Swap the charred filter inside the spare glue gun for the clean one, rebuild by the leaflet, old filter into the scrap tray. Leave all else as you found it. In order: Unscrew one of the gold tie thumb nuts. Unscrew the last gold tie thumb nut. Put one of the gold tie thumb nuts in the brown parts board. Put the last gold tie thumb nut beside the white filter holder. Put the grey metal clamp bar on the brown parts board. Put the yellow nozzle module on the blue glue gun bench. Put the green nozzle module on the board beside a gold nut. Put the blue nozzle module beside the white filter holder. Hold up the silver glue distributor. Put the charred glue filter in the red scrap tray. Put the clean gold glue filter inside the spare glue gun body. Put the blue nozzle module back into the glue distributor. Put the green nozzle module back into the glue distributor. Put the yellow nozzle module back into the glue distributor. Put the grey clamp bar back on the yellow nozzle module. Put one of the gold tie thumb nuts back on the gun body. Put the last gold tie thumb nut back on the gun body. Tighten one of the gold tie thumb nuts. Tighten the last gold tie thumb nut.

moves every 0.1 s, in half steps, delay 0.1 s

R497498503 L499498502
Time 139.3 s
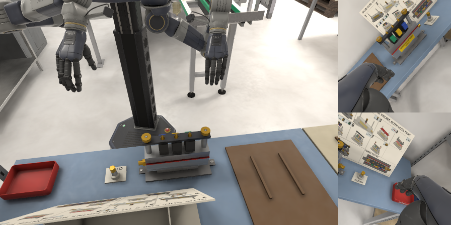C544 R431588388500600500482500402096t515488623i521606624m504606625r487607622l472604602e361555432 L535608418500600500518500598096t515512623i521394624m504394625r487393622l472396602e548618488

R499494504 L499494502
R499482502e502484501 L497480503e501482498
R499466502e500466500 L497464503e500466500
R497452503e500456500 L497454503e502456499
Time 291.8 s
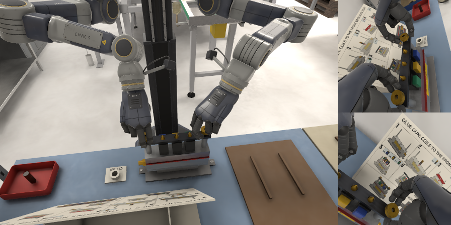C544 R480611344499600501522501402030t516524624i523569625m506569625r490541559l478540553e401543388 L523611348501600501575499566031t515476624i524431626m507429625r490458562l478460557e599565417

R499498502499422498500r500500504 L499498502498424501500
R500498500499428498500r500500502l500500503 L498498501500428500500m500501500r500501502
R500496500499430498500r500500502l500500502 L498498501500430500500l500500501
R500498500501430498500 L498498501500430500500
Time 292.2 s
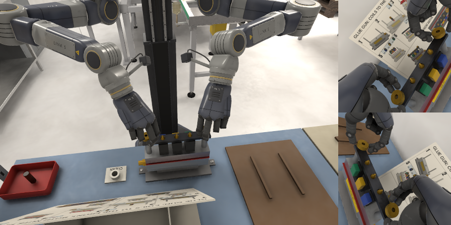C544 R480610344499600500572501430030t515524624i523569625m506569625r490540565l479539558e391547394 L523610349500600500528500596030t515476624i524431626m507430625r490459565l478460558e599559416

R500498500501430498500e501576496 L499500502500430500500r500501501
R501498502498428499500t500501500e520598489 L499500502500428500500l501501501
R499500502500418500500e544586477 L499500502500418500500
R499502502500404500500 L499500502502404501500
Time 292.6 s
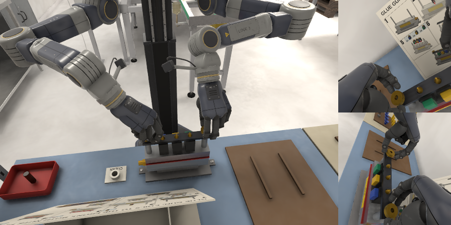C544 R480610344500600500598500478030t515524624i523569625m506569625r490540566l479539559e391563393 L523610348500600500474500596030t515476624i524431626m507431625r490460566l479461559e591558408

R499500502500396500500 L499500502502398499500e410498442
R501498502499394502500t500501500i500498500m500498500e592488451 L501502504502396499500t500499500i500502500m500501500e407466447
R501496502498406499500t500505500i500495500m500495500 L501498504501406498500t500496500i500506500m500505500e418444465
R501496502498424499500m500495500 L501496504501422498500e432446477
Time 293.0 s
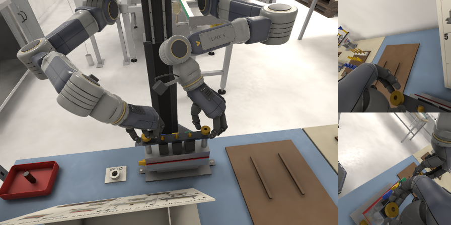C544 R480610344501600500585499552028t515525624i523568625m506568625r490540566l479539559e407569385 L523611348500600500414500551029t515475624i524432626m507431625r490460566l479461560e573556396

R501498504499454502500t500505500i500495500m500495500 L499498504500452500500t500499500i500506500m500505500e458468488
R501496502499482502500t500499500i500495500m500494500 L499498502500482500500t500501500i500506500m500505500
R501498502t500502500i500499500m500499500 Lt500499500i500502500m500501500
Rt500513497i499495499m500495498r500500499l500500499 Lt501488497i499505498m499504498r500499498l500500499
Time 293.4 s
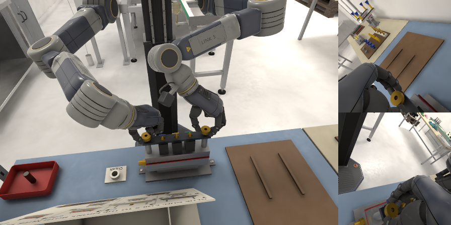C544 R481610344501600501566499575022t516526625i524563626m506563626r490540566l479539559e418565380 L523610348501600500403501524023t515475624i524438626m507436626r490460566l479461560e563548393

Rt501524493i499492497m499492496r500500497l501500497 Lt502478493i498508496m499508496r500500497l500500497
Rt502528490i498488496m499489495 Lt502478493i498510496m499509496l501500497
Rm499488494r500500497 L501498504t501483495m500508497r500500497
R501498504t502527490i498486495m500487494r500500497l501501498 L500496506r500500497l501499497
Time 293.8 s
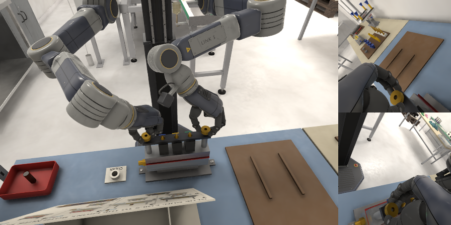C544 R480610344501600501567499574019t516529624i524563626m506563626r490540563l479539556e418565380 L523611348501600500403500524019t515471624i524438625m506436625r490460563l479461557e563548393

Rl501501498 Lt501483495m500509497
Rr500500497l500500498 Lt501480494i498511497m500510496r500500497l500500498
Rr500501497l500500498 Lt501478493i498512496m499511495r500500497l500500498
Lt501476492i498513496m499512495l500500498
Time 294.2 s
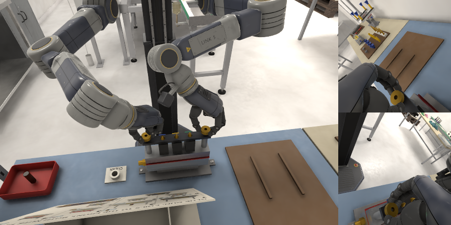C544 R480610344501600500567499574019t516529625i524563625m506563625r490540560l479540554e418565380 L523610348500600500403500524019t516471624i524438625m507436625r491460560l479461554e563548393

R499498504500514500500 L500498506500514500500r499499498l500499498e505486504
R499498504499554502500t501527490r500501498l500501498 L501498504500554500500r499499498e533460517
R499498504498590501500 L501498504500590500500l500499499
R499498504498604499500e407516545 L500498506500606500500
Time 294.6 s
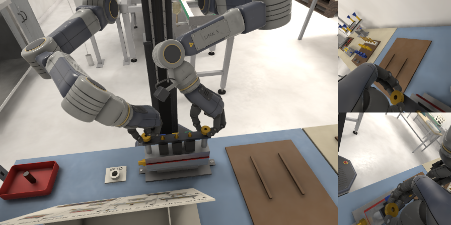C544 R480610344499600500585500553018t515529624i524562625m507563625r490541558l479540552e412567382 L523610348500600500413500550018t516471624i524438625m506437625r490459557l479460552e566544394

R501498502500606500500t503526491i498488496m499486494r500501499l500501499 L503498505502606501500r500499499l500499499
R501498502500600500500 L503498505502600501500
R499498502499592498500e450478532 L503498505499594502500e578506555
R499498502499586498500t505526491i497488496m499485494r499501499 L503498505498588501500t500477492r500498499
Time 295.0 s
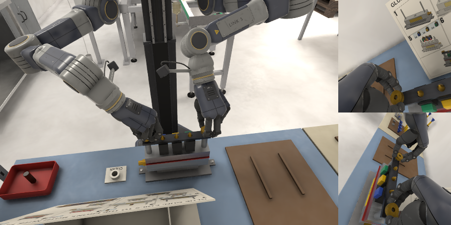C544 R480610344499600500598501479018t513529624i525562625m507564626r490542556l478541551e394568392 L523611349501600501472499596018t516470624i524438626m506437625r490459556l478459551e584541404

R499498502500582500500e483468508 L503498505499584502500e555512548
R499498502500580500500 L501498504500580500500
R499498502500576500500 L501498504500576500500
R501498502500572500500 L501498502499572502500
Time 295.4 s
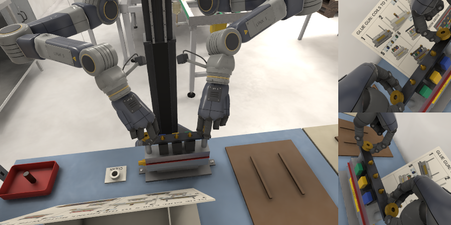C544 R480610344500600500568500426018t515529624i524562625m507564626r489543556l478542551e389561395 L523611349501600501533499594018t515470624i524438626m506436625r490457556l478459551e596543414

R499498502500570500500 L501498502498570501500e521542516
R499498502500570500500t504523492i498489496m499487494 L501498502498570501500
R499498502500572500500t504521493i498490497m499488495 L501498502499572502500e498586493
R499498502500574500500t503519494i498491497m499489496 L500496500500574500500e479608480
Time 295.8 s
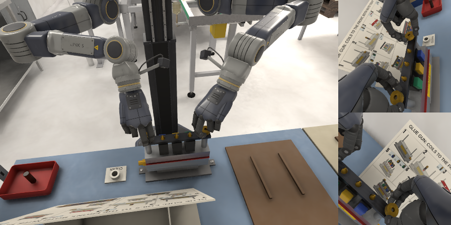C544 R480611344500600500520500402019t515529624i524562625m506563626r489543556l478542551e396558390 L523611349500600500577500564018t515470624i524438626m506436625r490457556l478459551e600552418

R499498502499584502500 L500498500500584500500t500481494i498512496m500511496
R499498502500596500500e596500460 L499498502500596500500t500482494i498511496m500510496
R499500502500604500500t503522493i498489497m500488495e601492465 L499498502500604500500t500479493i498512496m500511495
R499500504502604501500t502519494i499491497m500490496 L499498502500606500500t501482495i498510497m500510496
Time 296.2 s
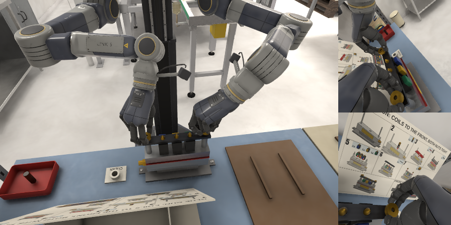C544 R480611344500600500455500411019t516529625i523563625m506563626r489543556l478542551e412558382 L523611349500600500600500502018t514471624i524438625m506436625r490457556l478459551e593568411

R499498504502590501500t501507498i500497499m500496499 L498498501498592499500t501493498i499504499m500504499
R499498504502566501500t500499500i500501500m499501500 L498498501498566499500t501500500i500499500m500499500
R501498502500500500500t500498500i500502500m499502500 L498498501499500498500t500501500i500497500m500497500
R499498504500432500500t500497500i499504500m500503500e457374513 L499498502501432496500t499502500i500497500m500496500e554510538
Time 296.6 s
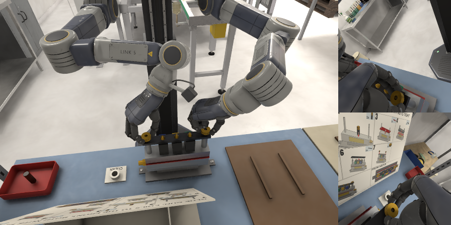C544 R481611344500600500414500448022t515527625i524564626m506565626r489543556l478542551e429560378 L523611349499600500586501448022t516473624i524437626m506436625r490457556l478459551e578566400

R498498506500400500500t500496500i500504500m500504500e431348525 L501498504501400498500t499503500i500496500m500495500
R496498507502394501500i500504500m501504499r500499502l500499501 L501498504498392499500t500504500i500494500m500497500r500501502l501502502
R499500504502398499500t500499500m500503499r500498506l501498505 L499498502498398499500t500502500r500502506l500502505e561492556
R498500499501406498500r500499504l500499504 L496498499500406500500i500498500r500501505l501502505
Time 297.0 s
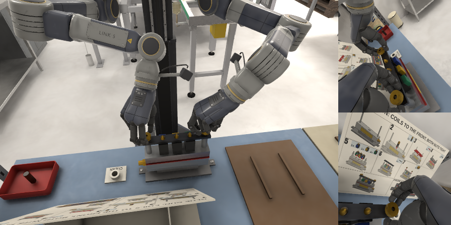C544 R481610345499600500471500404030t515524625i524568626m506569626r490542557l478541551e416541382 L524611349500600500598500519030t515476624i524431626m506431625r490458557l479460552e593569411

R496500499501412498500r501497504l501499506e422504537 L496500499500412500500r500501503l500501503
R498498501501418498500t500501500r501498504 L497500503499420502500r500502504l500500502
R499498502499422498500l501499504 L499498504498424501500l500500502e509468507
R501498502499426498500r500500502l500500502 L501496504498426499500
